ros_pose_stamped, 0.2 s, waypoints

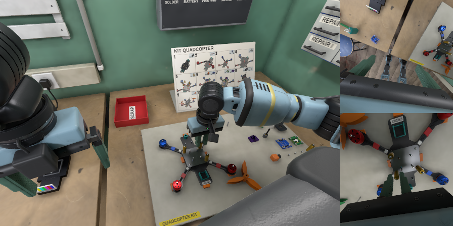R 444 -294 881, 0 0 -100, 16 99 0, 19. L 360 68 1097, 0 0 -100, 0 -100 0, 110. Base. Head -25 43. Camera 163 -35 1370, 66 -31 -68, -42 -91 0
right_pose: {position: {x: 0.4438, y: -0.2937, z: 0.8814}, orientation: {x: 0.078, y: 0.997, z: 0.000, w: 0.002}}
right_gripper: {position: 0.0187}
left_pose: {position: {x: 0.3598, y: 0.0678, z: 1.0974}, orientation: {x: 1.000, y: 0.001, z: 0.002, w: 0.000}}
left_gripper: {position: 0.1100}
base: {forward: 0.0000, left: 0.0000, turn_left: 0.000}
head: {pan: -0.435, tilt: 0.752}

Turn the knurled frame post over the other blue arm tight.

right_pose: {position: {x: 0.4438, y: -0.2937, z: 0.8814}, orientation: {x: -0.174, y: 0.985, z: 0.000, w: 0.002}}
left_pose: {position: {x: 0.3595, y: 0.0679, z: 1.0969}, orientation: {x: 1.000, y: 0.001, z: 0.001, w: 0.000}}
base: {forward: 0.0001, left: 0.0000, turn_left: 0.000}
